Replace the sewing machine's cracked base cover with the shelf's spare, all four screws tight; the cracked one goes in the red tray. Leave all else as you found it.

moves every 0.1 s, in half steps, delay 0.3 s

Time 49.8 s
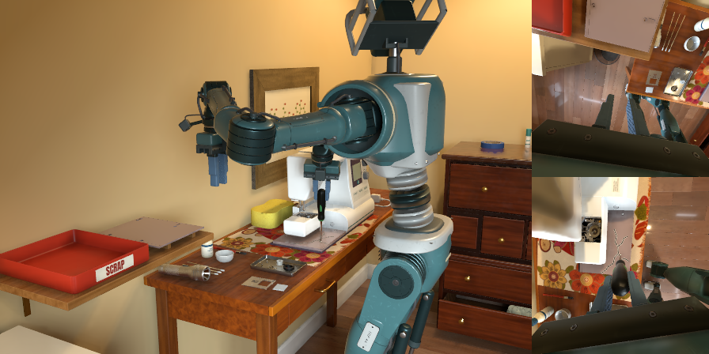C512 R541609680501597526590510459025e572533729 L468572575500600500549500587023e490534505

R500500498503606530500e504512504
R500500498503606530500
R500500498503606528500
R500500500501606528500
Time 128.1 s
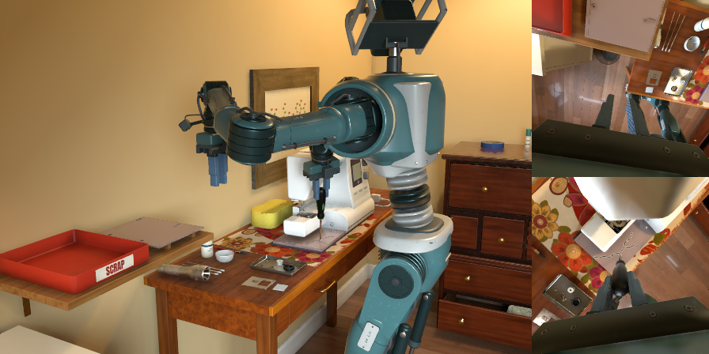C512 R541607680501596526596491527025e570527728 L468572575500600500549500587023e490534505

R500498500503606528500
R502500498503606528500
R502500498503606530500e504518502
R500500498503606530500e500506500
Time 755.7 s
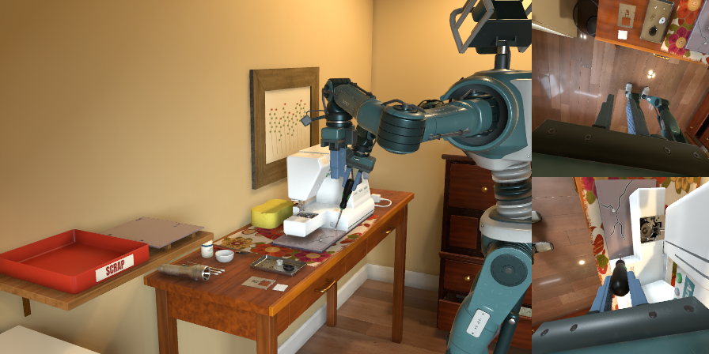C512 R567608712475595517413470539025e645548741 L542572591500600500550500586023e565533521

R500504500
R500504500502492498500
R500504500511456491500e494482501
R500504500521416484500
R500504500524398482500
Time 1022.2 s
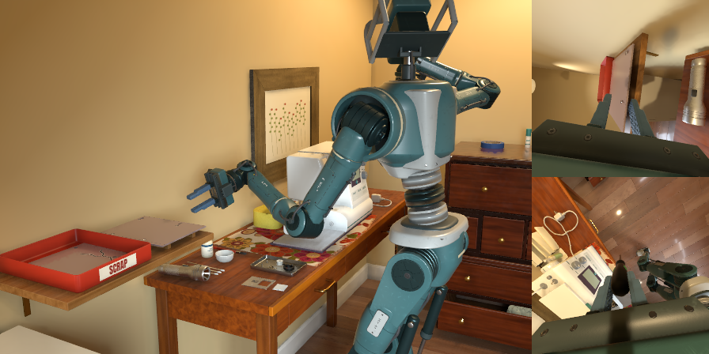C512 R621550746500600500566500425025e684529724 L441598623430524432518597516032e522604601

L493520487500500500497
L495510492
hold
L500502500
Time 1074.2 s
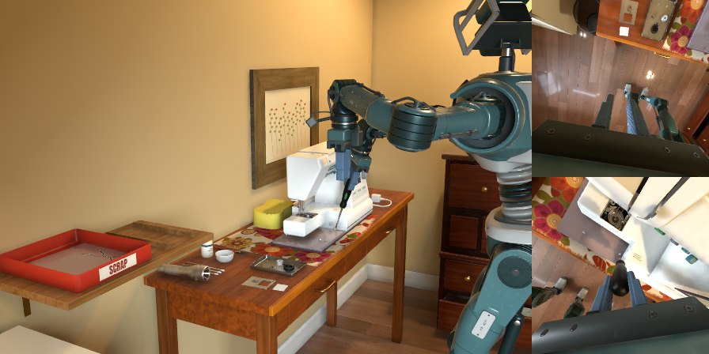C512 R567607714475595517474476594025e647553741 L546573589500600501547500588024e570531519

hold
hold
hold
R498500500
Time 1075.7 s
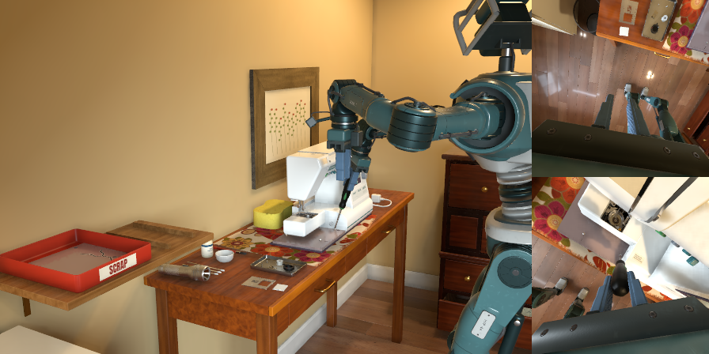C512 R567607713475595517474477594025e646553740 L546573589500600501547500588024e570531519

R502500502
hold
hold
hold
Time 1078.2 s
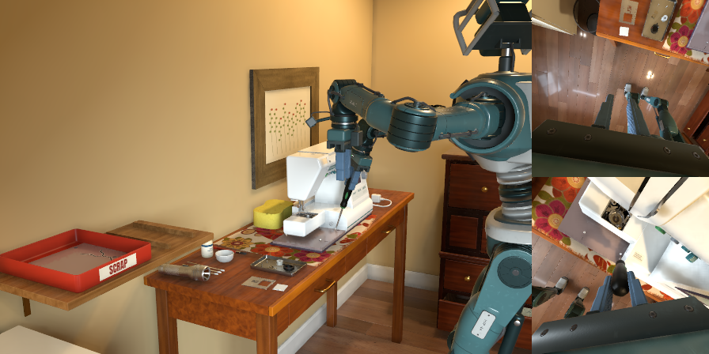C512 R568607713475595517474477594025e647553741 L546573589500600501547500588024e570531519

R502494500
R504492500
R502494500
R496498500
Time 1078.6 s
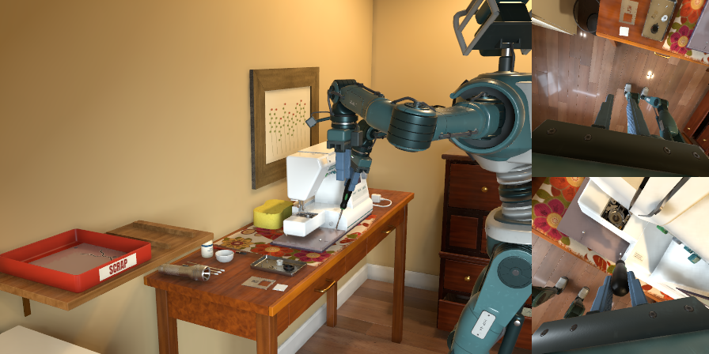C512 R568608713475595517474477594025e647553741 L546573589500600501547500588024e570531519

hold
hold
R500498500
hold
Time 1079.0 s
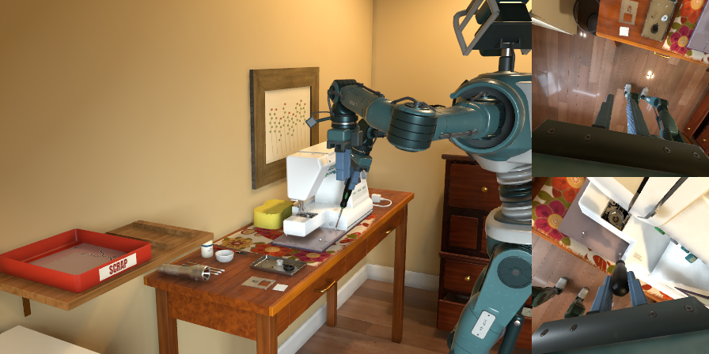C512 R567607713475595517474477594025e647552741 L546573589500600501547500588024e570531519

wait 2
R498500500
R496504502
R496508502
hold
R500504500
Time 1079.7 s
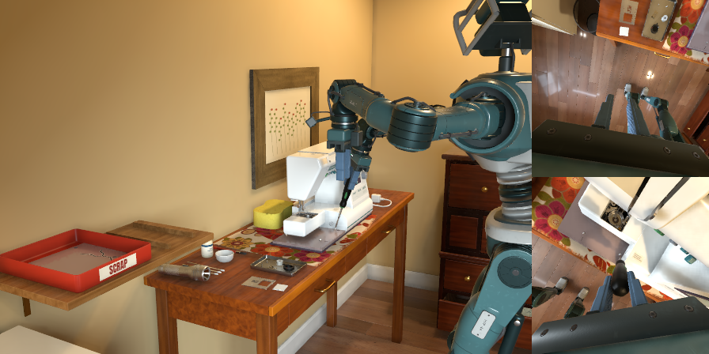C512 R567607714475595517474477594025e646552741 L546573589500600501547500588024e570531519

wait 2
R500504498
R500504498500508502500
R500504498489544507500
R500504500477582514500
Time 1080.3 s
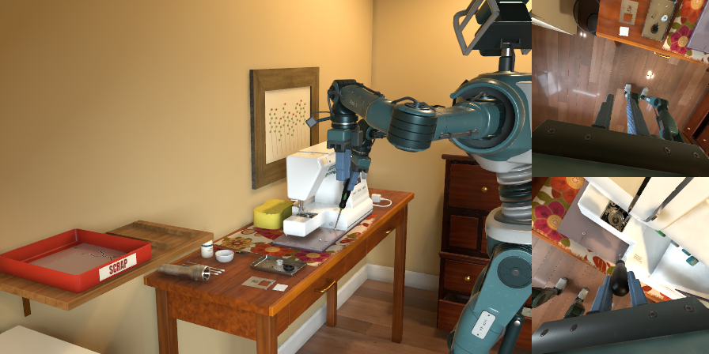C512 R567608714474595517474477594025e646553741 L546573589500600501547500588024e570531519

R500504500474600518500e505532491
R500504500472606519500
R500504500472606519500
R502504500472606519500
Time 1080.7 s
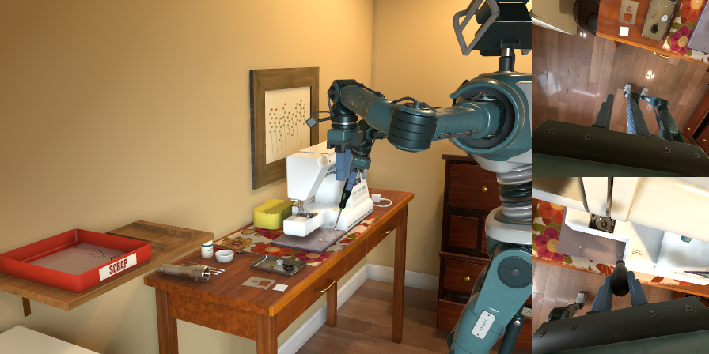C512 R567608713474595518526489596025e647557739 L546573589500600501547500588024e570531519

R502504500472606519500
R500504500472606519500
R500504500472606519500e502536482
R502504500471598517500
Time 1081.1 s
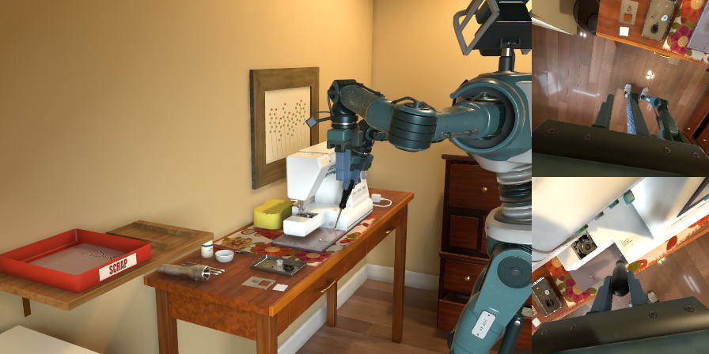C512 R567608713474595518586515549025e648563737 L546573589500600501547500588024e570531519

R502504500481560510500
R500504500492522503500
hold
hold
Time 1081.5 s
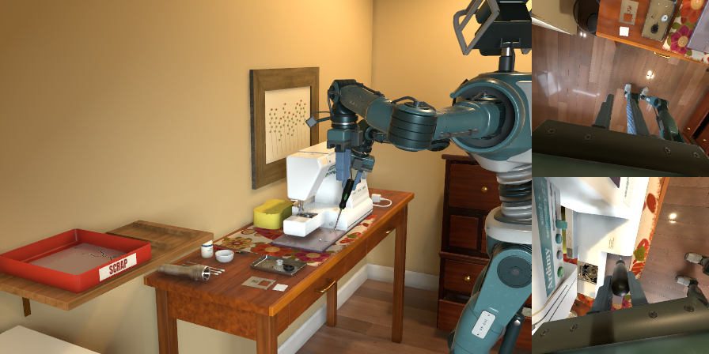C512 R567608714474595517594529484025e649569735 L546573589500600501547500588024e570531519

R500504498489542507500
R500504498477586514500
R500504500472604519500
R500504500472606519500
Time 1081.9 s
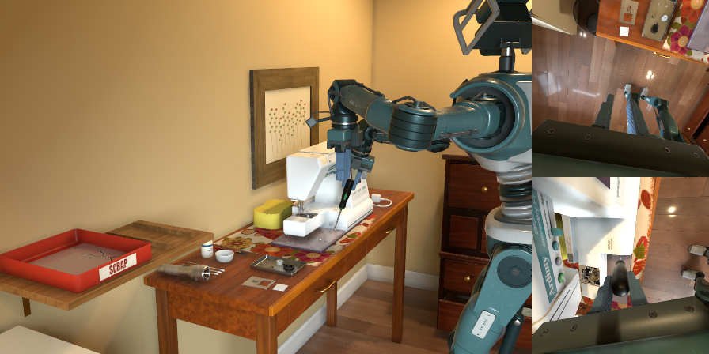C512 R567608714474595518590530469025e648570734 L546573589500600501547500588024e570531519

R500504500472606519500e501522484
R500504500472606519500e500506496
R500504500472604519500e500498502
R500504500473598516500e500502498
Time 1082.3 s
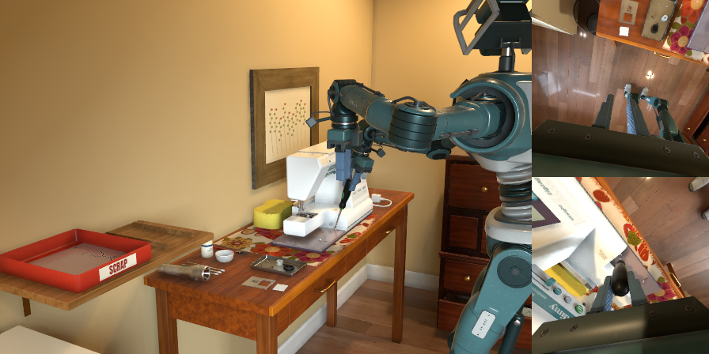C512 R567608713474595518536526410025e649576730 L546573589500600501547500588024e570531519

R500504500483562510500
hold
hold
hold
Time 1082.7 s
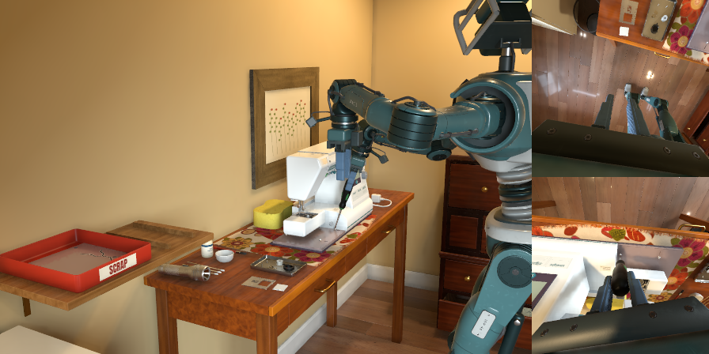C512 R567608713474595518471510405025e649576730 L546573589500600501547500588024e570531519

R500504500487544507500e498500500
R500504500475588514500e498498500
R498504500471604517500e498500498
R498504498471604517500e498500498
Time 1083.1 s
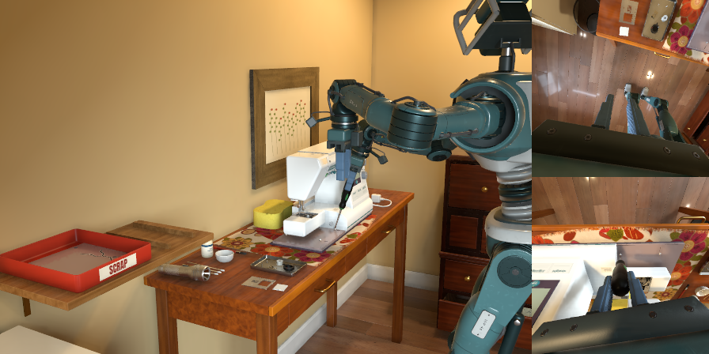C512 R567608713474595517458505410025e649576730 L546573589500600501547500588024e570531519

R500504498474604518500e498498502
R500504500472606519500e500502498
R500504500472606519500e500504496
R498504500471604517500e498500498
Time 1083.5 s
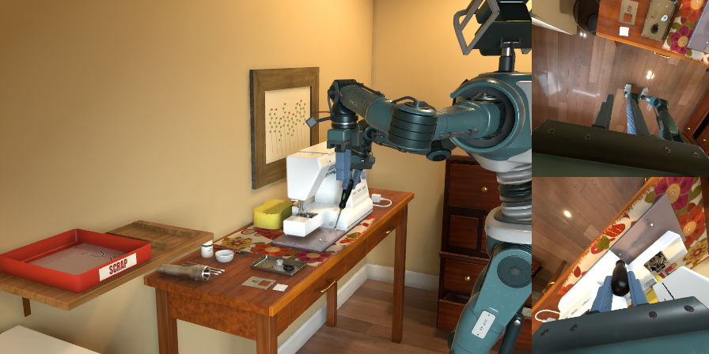C512 R567608713474595518408481467025e648576730 L546573589500600501547500588024e570531519

R498504500471604517500
R500504500473598516500e498522482
R500504500483562510500
R500504500492522503500
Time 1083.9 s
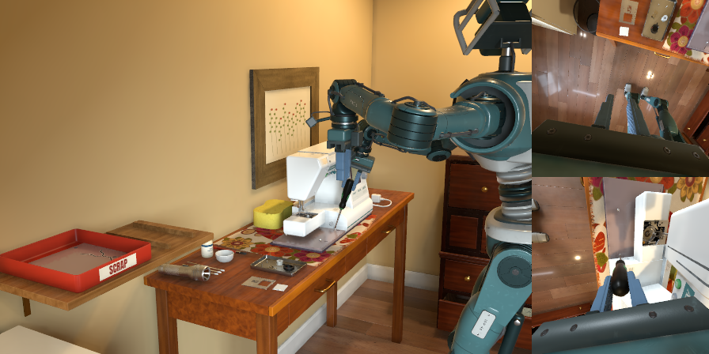C512 R567608713474595517417469546025e648577728 L546573589500600501547500588024e570531519

hold
hold
R500500500
R500496500500492498500
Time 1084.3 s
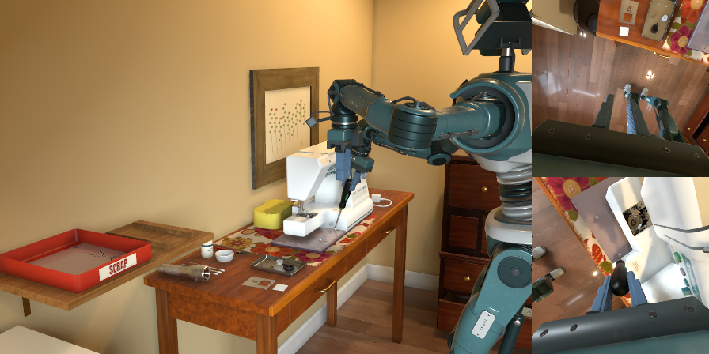C512 R567608713474595518434469569025e648579727 L546573589500600501547500588024e570531519

R500496500511456491500
R502496500521416484500
R500498500526398482500
R500498500526396482500
R500498500527396484500
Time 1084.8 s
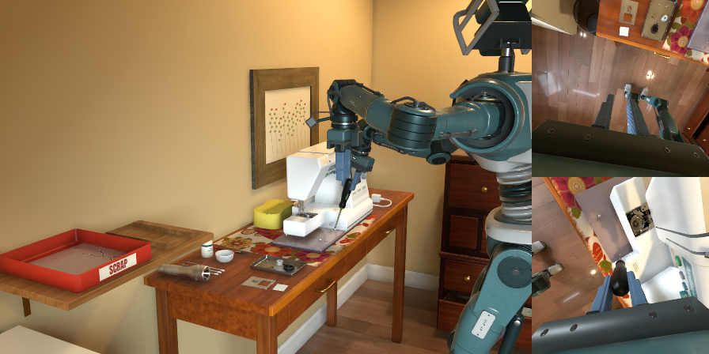C512 R567607713475595517425469558025e648578728 L546573589500600501547500588024e570531519

R500500502527394484500
R500500500526394482500
R500498500526396482500
R500498500526396482500
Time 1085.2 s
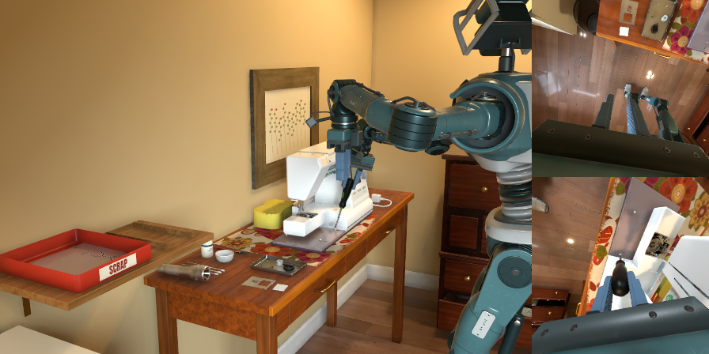C512 R567607713475595517404478482025e648570733 L546573589500600501547500588024e570531519

R500500502526396482500
R500500502526396482500
R500498500526394482500
R500498500528394481500
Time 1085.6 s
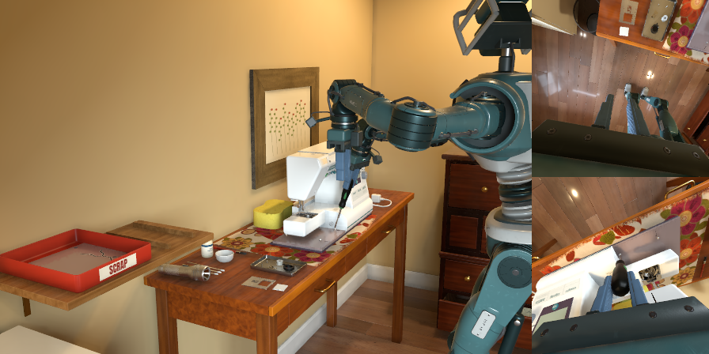C512 R567607713475595517453503412025e648562738 L546573589500600501547500588024e570531519

R500500500529396483500
R500500500526396482500
R500498502526396482500
R500498502526396482500
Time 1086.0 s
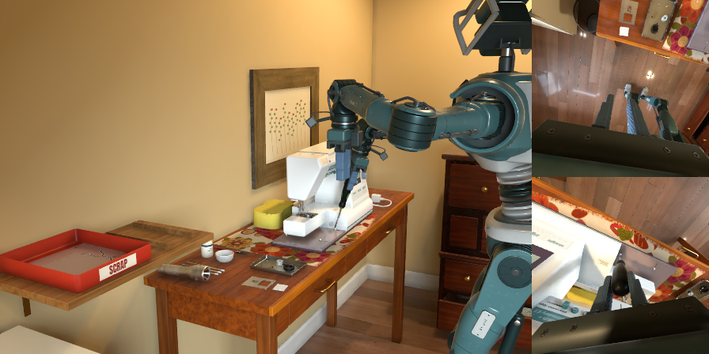C512 R567607714475595517531525408025e647556740 L546573589500600501547500588024e570531519

R500500500526394482500
R498500498526394482500
R500498500528396481500
R500498500528396481500
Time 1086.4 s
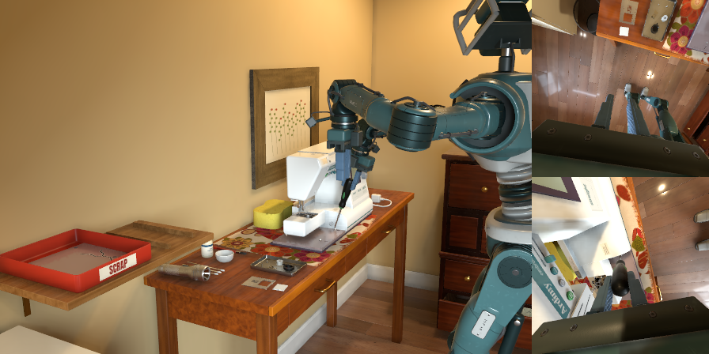C512 R567607714474595517588530464025e646550741 L546573589500600501547500588024e570531519

R500500500528396481500
R498500500526396482500
R500500500526396480500
R500500500528394479500
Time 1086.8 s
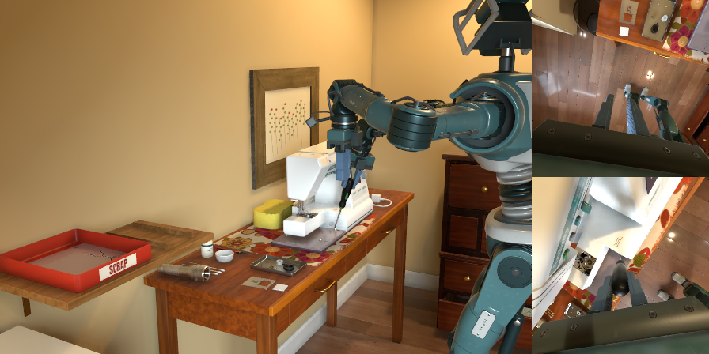C512 R567607714474595517589516543025e645546742 L546573589500600501547500588024e570531519

R500498500528394481500
R500498500526396482500
R500500500524404482500
R500500498517438488500
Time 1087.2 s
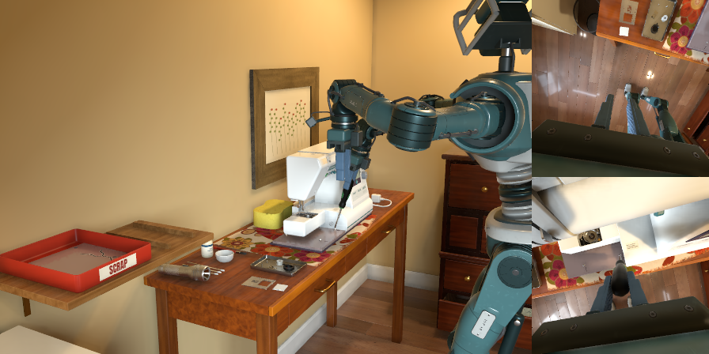C512 R567607714475595517541494591025e644542742 L546573589500600501547500588024e570531519

hold
R500498500
hold
hold
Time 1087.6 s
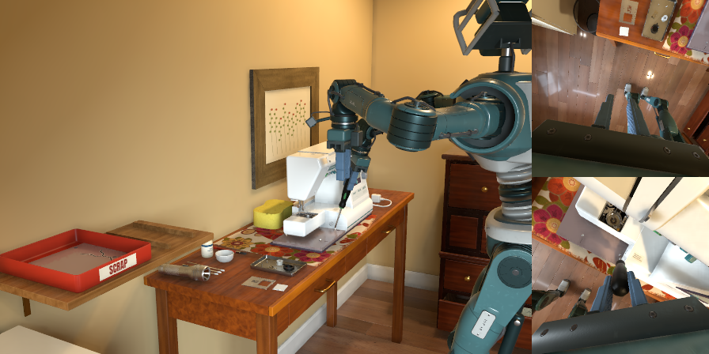C512 R567607713475595517475476594025e643539741 L546573589500600501547500588024e570531519

hold
hold
R500500500
R500504500
R498508500500498500500
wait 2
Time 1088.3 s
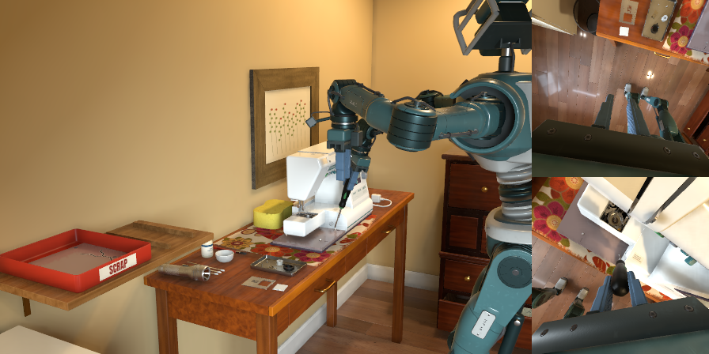C512 R567607714475595517475476594025e643539741 L546573589500600501547500588024e570531519

hold
R500506500487544509500
R502506500475588516500
R502506500472604519500
R500506500472604519500
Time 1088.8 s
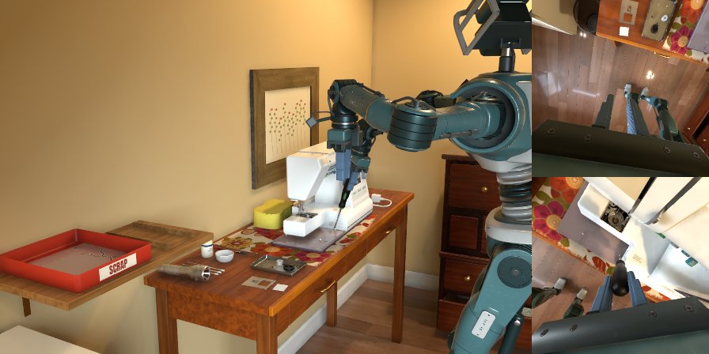C512 R567608714475595517474476594025e643539741 L546573589500600501547500588024e570531519

R500506500472606519500e504516500
R500506500470606519500
R500506500470606519500
R500506498472606519500
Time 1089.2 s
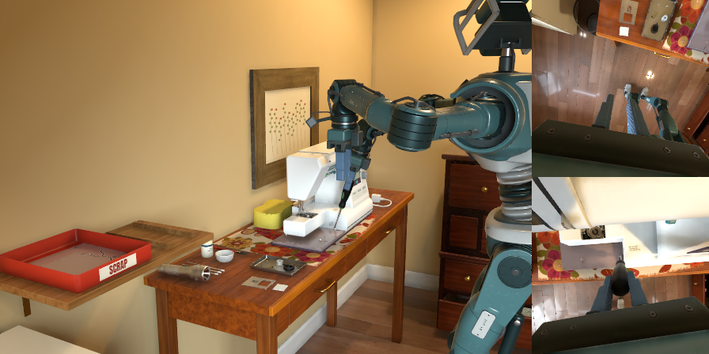C512 R567608714474595518553498585025e644544741 L546573589500600501547500588024e570531519

R502504498472606519500
R502504498470604519500
R502504498470604519500
R502502498470604519500
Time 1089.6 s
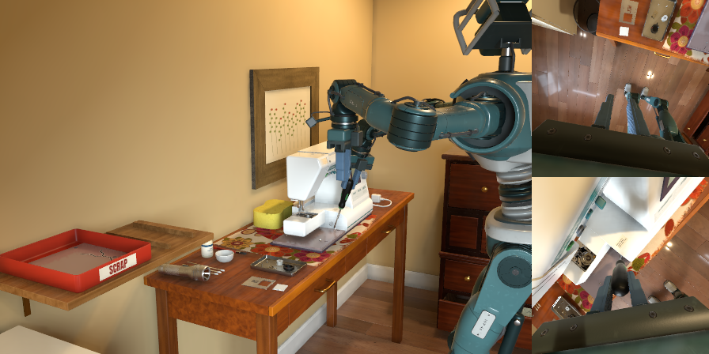C512 R567608714474595518595522520025e645548741 L546573589500600501547500588024e570531519

R502502496470604519500
R502502498470604519500
R502502496469604517500
R500502498469604517500
